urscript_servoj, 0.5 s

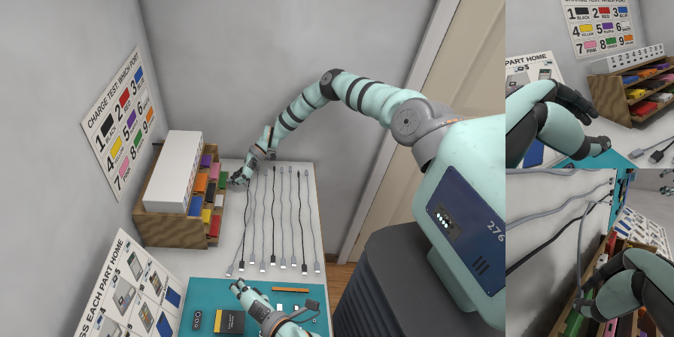R joints 25 81 -75 70 23 43 -33, 424 -538 49, 73 -21 -64, 28 96 0, 3, tips 13 29 104, 13 51 105, 5 37 62. L joints 44 28 -66 92 12 -14 80, 450 -99 142, 2 -72 -69, -78 42 -47, 26, tips 13 -20 104, 18 -58 105, 4 -58 105. Torso joints 321. Base. Camera 505 225 875, -14 -69 -71, -98 19 0
servoj([0.4445, 1.4093, -1.3165, 1.2216, 0.4088, 0.7468, -0.5773]) # right
rq_move(246) # right
set_thumb([0.013, 0.029, 0.104]) # right
set_index([0.013, 0.051, 0.105]) # right
set_middle([0.005, 0.037, 0.062]) # right
servoj([0.7752, 0.4908, -1.1567, 1.6074, 0.2156, -0.2449, 1.3926]) # left
rq_move(174) # left
set_thumb([0.013, -0.020, 0.104]) # left
set_index([0.018, -0.058, 0.105]) # left
set_middle([0.004, -0.058, 0.105]) # left
set_torso([0.321])
set_base([0.000, 0.000, 0.0000])

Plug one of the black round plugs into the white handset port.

servoj([0.1803, 1.5266, -1.0377, 1.5240, 0.8976, 0.4965, -0.8726]) # right
rq_move(229) # right
set_thumb([0.013, 0.025, 0.104]) # right
set_index([0.013, 0.054, 0.106]) # right
set_middle([0.005, 0.037, 0.063]) # right
servoj([0.7761, 0.4902, -1.1572, 1.6056, 0.2160, -0.2442, 1.3927]) # left
rq_move(172) # left
set_index([0.018, -0.059, 0.105]) # left
set_base([0.000, 0.000, -0.0002])
